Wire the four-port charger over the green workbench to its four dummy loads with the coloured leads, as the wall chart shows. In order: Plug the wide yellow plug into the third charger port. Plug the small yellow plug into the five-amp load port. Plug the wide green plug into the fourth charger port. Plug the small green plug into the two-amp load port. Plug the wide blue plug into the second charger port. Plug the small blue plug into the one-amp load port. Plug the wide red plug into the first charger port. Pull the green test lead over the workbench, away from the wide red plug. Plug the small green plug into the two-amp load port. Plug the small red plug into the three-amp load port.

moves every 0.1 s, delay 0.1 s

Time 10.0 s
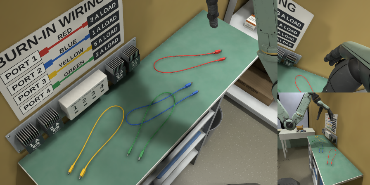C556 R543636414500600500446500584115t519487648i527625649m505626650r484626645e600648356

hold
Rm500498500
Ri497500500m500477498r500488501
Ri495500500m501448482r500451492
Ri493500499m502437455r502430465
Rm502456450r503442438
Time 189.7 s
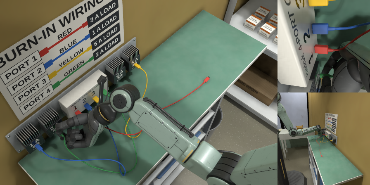C556 R440711356402507481509599490000t517547627i525566631m509554576r486552568e561685314

hold
hold
R497500503496502501500
R496500504493504502500
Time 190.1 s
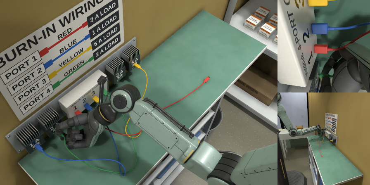C556 R440711356402507481509599489000t518547627i525566631m509554576r486552568e562685313

R495499505495503501500
R494499506
R494499507
R494499507
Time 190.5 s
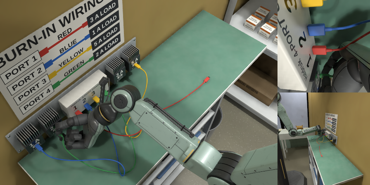C556 R440710356401505484508598482000t518547627i525566631m509554576r486552568e561685314

R493499508
R493499508
R494499507
R494499506
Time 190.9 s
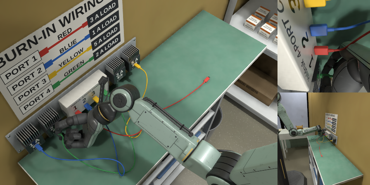C556 R439710357401505484508598482000t517547627i525566631m509554576r486552568e561685314

R496500504
R497500502
R499500501
R501500499
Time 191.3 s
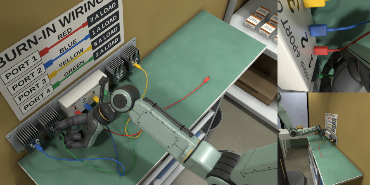C556 R439710357401505484507598483000t517547627i525566631m509554576r486552568e561685314

hold
hold
Rt507519489
Rt506513493i503486490m500500503r500499502
Rt505501498i500499496m499499507r500497507
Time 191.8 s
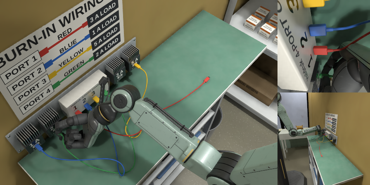C556 R440710357401505484507598483000t518547627i525566631m509554576r486552568e562685314

Rt503492501i499508499m499497510r500499508
Rt504490502i499510500m500499505r500499507
Rt502491502i498509501m500500503r500499506
Rt501496501i500504501m500500504
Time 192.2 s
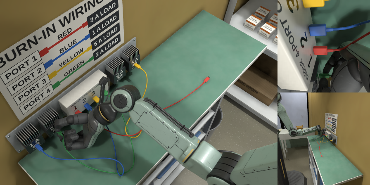C556 R440710357401505484507598483005t522539629i524574630m508552584r486549577e562685314

Rt499500500i500500501m500501507
R501501500t499501500i500499500m500502507
R504501500
R509500500
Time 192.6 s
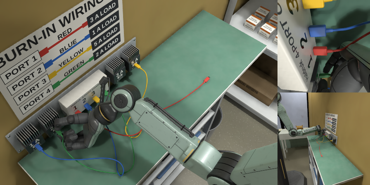C556 R440711357401505484507598483008t522537629i524576631m508552591r486548580e562685314

R516500500
R521499500m500500498
R522500499
R519500497m500499498
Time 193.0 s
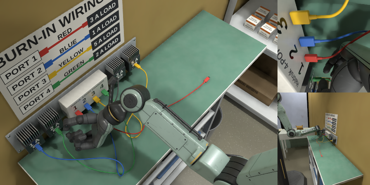C556 R448711357401505484508598483008t522538629i524575631m508553591r486548580e566686311

R511500498
hold
hold
hold
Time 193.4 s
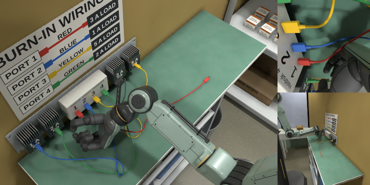C556 R452711356401505484507598483007t522538629i524575631m508552590r486548580e570687309

hold
R501498500
R500492500e500492500
R500484500e500483500
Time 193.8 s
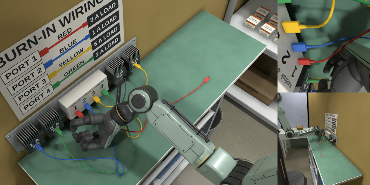C556 R452710356401505484507598483007t522538629i524575631m508552590r486548580e570687309

R500477500e500479500
R500474500e500480500
R500477500e500480500
R500480499e500480500
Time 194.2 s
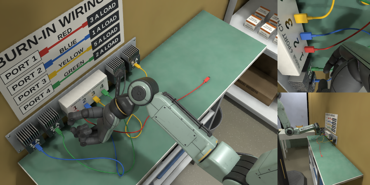C556 R452699356401505484507598483007t522538629i524575631m508552590r486548580e570679309

R500480499e500480500
R500481500e500480500
R500487500e501480499
hold
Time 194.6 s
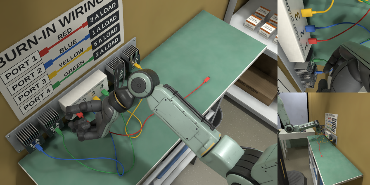C556 R452691356401505484507598483007t522538629i524575631m508552590r486548580e570670309

hold
hold
hold
R501498500t500499500
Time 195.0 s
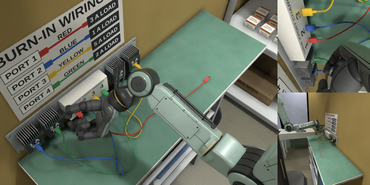C556 R452691356401505484507598483007t522538629i524575631m508552590r486548580e570667309

R506489499500501499500t500500499i500499499
R512481499500501497500t501503499i501497499m500500498r500500498
R523478504501502493500t501500500i500499500m500500499r500500501
R533480509502504488500t500502499i500498499m500500499r500500499
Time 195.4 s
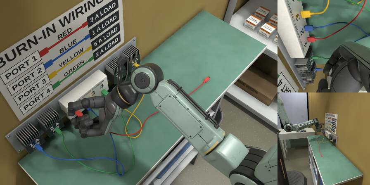C556 R456685356401508485511598483005t522539628i524574630m508552589r486549579e571668308

R537486513503505485500t500499501i500501501m500500501r500500501
R537492516502505484500i500501501
R536498518502506484500
R535501518502506484500
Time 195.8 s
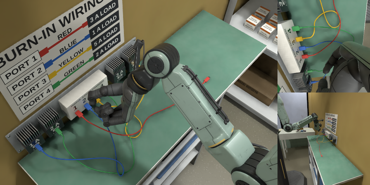C556 R473681363405531494531594485006t522538629i524574631m508552589r486548580e572668309

R536503519503507484500
R537505520504508485500
R538508520506510487500
R539510521509511489500
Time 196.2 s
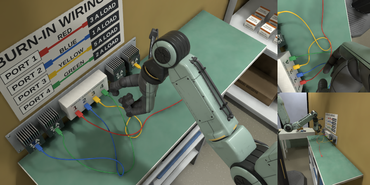C556 R489684372414551507550586485006t522538629i524575631m508552590r486548580e572667311

R539511521509510489500
R539512521509510487500
R537512521508510486500
R535513521507509485500
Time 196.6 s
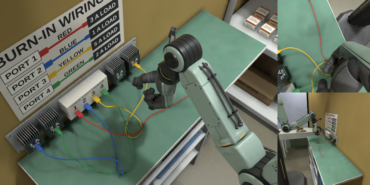C556 R507689382426563526562578488006t522538629i524575631m508552590r486548580e576669307

R535514521506509484500
R535514520505509484500
R534515519504509484500
R533515519503509484500
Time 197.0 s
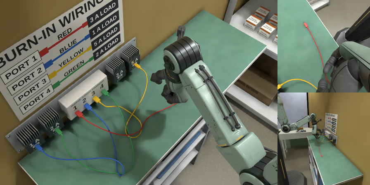C556 R523696392446574540576563485006t522538629i524575631m508552590r486548580e577669307

R532516520502509484500
R531516520501509483500
R530516519500509483500
R530517518500509484500
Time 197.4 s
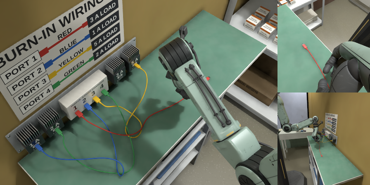C556 R538703401471583547587544476006t522538629i524575631m508552590r486548580e575668310

R529518518499509485500
R528519517498510485500
R526518517498511485500
R523519516497511485500
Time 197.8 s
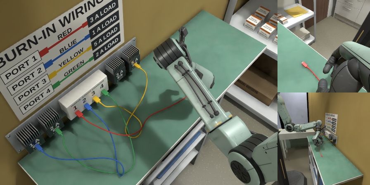C556 R552712409497588547590523462006t522538629i524575631m508552590r486548580e571666317

R520519513496510487500
R517519511496510489500
R512518508497507491500
R508516505498504494500
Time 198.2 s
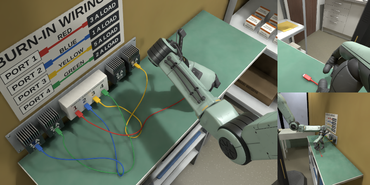C556 R561720414521589541585504448006t522538629i524575631m508552590r486548580e565661329

R504510502
R501503500500501500500
hold
R500500500
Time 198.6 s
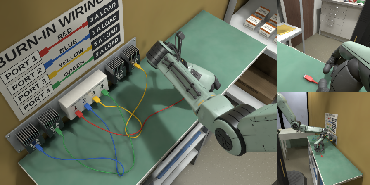C556 R563724415525588539584500446006t522538629i524575631m508552590r486548580e563659333

Ri500501500
R504501505500500499500t500497500i499503500
R508501511499501498500
R511505515498501497500
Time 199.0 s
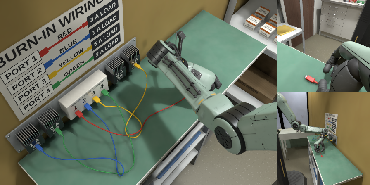C556 R564724417526588539584499445009t522537629i523576631m508552590r486548580e563659334

R512509517498501497500
R509512513499501498500
R504513506
R502511501
